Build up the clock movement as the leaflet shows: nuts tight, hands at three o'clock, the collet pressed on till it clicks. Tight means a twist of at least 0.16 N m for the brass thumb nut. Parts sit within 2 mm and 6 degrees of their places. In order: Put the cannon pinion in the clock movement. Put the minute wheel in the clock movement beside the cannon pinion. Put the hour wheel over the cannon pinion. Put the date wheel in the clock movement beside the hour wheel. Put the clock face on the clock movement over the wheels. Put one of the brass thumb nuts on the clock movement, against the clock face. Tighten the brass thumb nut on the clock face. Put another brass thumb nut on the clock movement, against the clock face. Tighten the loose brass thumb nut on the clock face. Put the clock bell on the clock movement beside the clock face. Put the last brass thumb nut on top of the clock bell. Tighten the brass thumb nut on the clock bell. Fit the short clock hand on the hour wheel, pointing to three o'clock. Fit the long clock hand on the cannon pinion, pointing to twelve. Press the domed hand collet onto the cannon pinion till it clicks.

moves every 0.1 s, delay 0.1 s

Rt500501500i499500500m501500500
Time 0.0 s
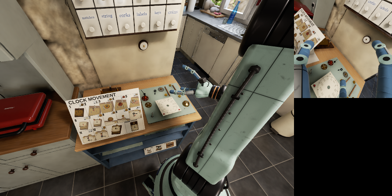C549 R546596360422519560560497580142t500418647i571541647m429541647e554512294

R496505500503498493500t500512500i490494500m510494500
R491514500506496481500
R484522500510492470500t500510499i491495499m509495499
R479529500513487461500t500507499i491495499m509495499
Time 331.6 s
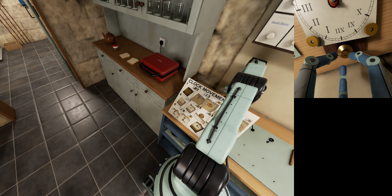C549 R664651392504600503516496599032t500476647i521512646m479513647e600570331

R512495472510500487500
R514500467511500486500
R516503463511500486500
R519504459509500486500
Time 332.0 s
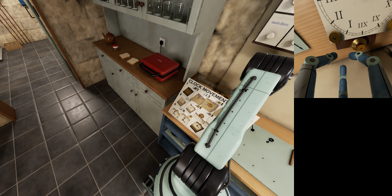C549 R671650379523595520513477596032t500476647i521512646m479513647e595548321

R522504454506501487500
R524504452503501490500
R524505453501500494500
R524506454498501497500
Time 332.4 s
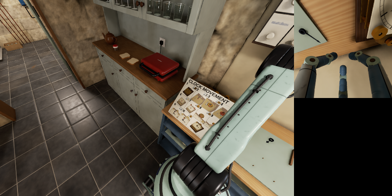C549 R681652358537589526509469595032t500476647i521512646m479513647e598541311

R524507455496501500500
R524509455494500504500
R525511454493500508500
R524513457492501511500
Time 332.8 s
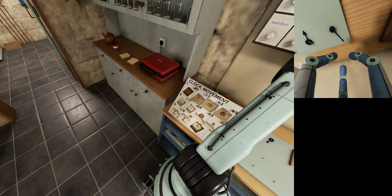C549 R692656337532593518511477597032t500476647i521512646m479513647e607545303

R522514462491500514500
R521515466491500516500
R520515468492500516500
R516516473493500513500
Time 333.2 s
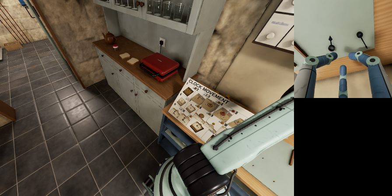C549 R701662321510599506515493599032t500476647i521512646m479513647e620560297

R511520480494500510500
R506517489497500506500
R502508497499500502500
hold
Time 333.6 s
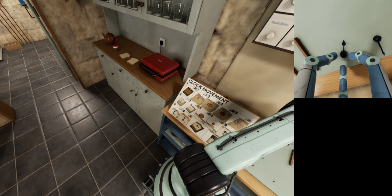C549 R703669315500600500515500599032t500476647i521512646m479513647e626572295

hold
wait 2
R500501501
hold
hold
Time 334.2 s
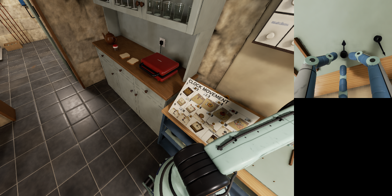C549 R704669315500600500515500599032t500476647i521512646m479513647e626572295

hold
Rt500497501i502501501m498501501
Rt500483505i514508505m486508505
Rt500467505i531518505m468518505
Rt500453501i540523501m457524500
Rt500461496i537522495m463521495
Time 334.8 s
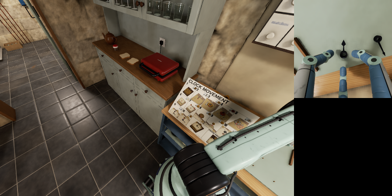C549 R704669315500600500515500599079t500452652i540523652m459524652e626572295

Rt500476495
Rt500487496i512507496
hold
hold
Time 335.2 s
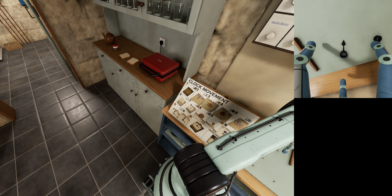C549 R704669315500600500515500599142t500419647i570541647m430540647e626572295

Rt500504500i497498500m503499500
Rt500514500i489494500m510494500
Ri490494500m510494500
Rt500510500i490494500m509495500
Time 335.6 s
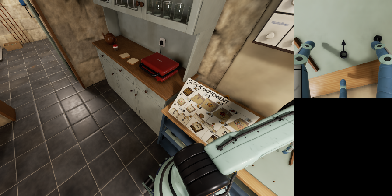C549 R704669315500600500515500599132t500426647i564537647m436537647e626572295

Rt500506500i490494500m509495500
Rt500505500i490494500m509495500
Rt500505500i490494500m509495500
Rt500506500i490494500m509495500
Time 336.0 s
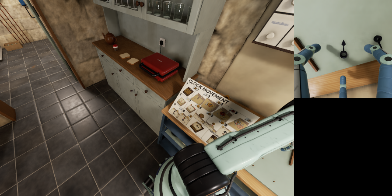C549 R704669315500600500515500599108t500435647i552530647m447531647e626572295

Rt500507500i490494500m509494500
Rt500508499i490494499m509494499
Rt500509500i490494495m510494498
Rt500509500i490494491m510494494
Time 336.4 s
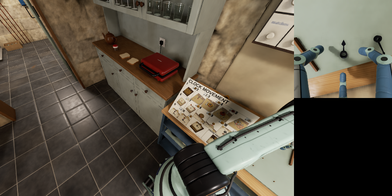C549 R704669315500600500515500599085t500444647i540523646m458524647e626572295

Rt500509500i488493487m510494490
Rt500510498i490494491m511494488
Rt500512492i491495494m510495491
Rt500512489i497499498m509495495
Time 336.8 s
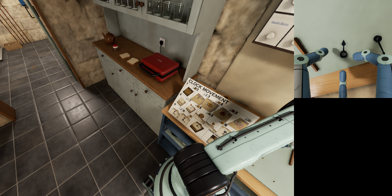C549 R704669315500600500515500599056t500456646i526515634m471516635e626572295

Rt500512488i496498499m503499498
Rt500510493m503498500
Rt500508497
Rt500503502m501499500
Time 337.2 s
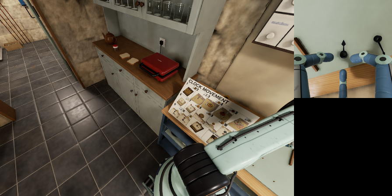C549 R704669315500600500515500599038t500471633i522513632m477513632e626572295

Rt500499502i493496497m507496497
Rt500498499i500500501m501500500
Rt500503498i501500501
hold
